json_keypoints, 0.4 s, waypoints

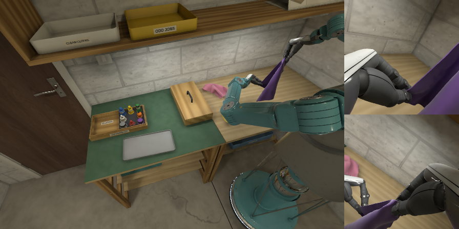R 479 -114 1141, 0 18 -98, 100 0 0, 0, tips 13 42 126, 17 54 126, 2 47 125. L 520 -59 958, -36 -84 -40, -92 40 0, 0, tips 13 -40 125, 21 -49 125, 4 -50 125. Base. Camera -122 687 1609, 65 -14 -75, -28 -96 -6
{"right": {"points": [478.5, -135.3, 1259.5, 469.0, -114.1, 1141.4, 489.0, -114.2, 1141.4], "thumb": [13.4, 42.2, 125.6], "index": [16.7, 53.9, 126.0], "middle": [2.3, 46.8, 125.4]}, "left": {"points": [564.0, 42.2, 1006.0, 511.2, -54.8, 957.9, 529.6, -62.7, 957.9], "thumb": [12.7, -40.1, 124.9], "index": [21.1, -49.1, 125.2], "middle": [4.4, -49.7, 125.3]}, "base": [0.0, 0.0, 0.000]}

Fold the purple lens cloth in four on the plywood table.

{"right": {"points": [489.2, -162.0, 1257.1, 479.2, -141.3, 1138.9, 499.2, -141.4, 1138.9], "thumb": [18.1, 72.3, 112.9], "index": [19.8, 34.8, 118.0], "middle": [4.8, 39.5, 120.8]}, "left": {"points": [561.7, 50.1, 1051.1, 517.7, -39.3, 983.5, 536.4, -46.3, 983.4], "thumb": [17.8, -67.1, 113.0], "index": [18.9, -31.4, 116.8], "middle": [4.9, -41.9, 121.1]}, "base": [0.0, 0.2, 0.000]}
